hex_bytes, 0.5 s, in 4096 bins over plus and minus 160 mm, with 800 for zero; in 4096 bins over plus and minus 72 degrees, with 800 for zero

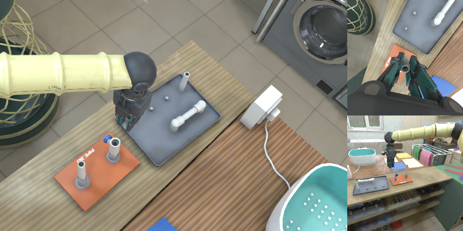R 51 902 453, 1 100 0, 84 -1 -54, 16. Camera 1103, 17 87 46, 98 -19 0

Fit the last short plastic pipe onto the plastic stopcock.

5BB7EC8418077FE882FFF
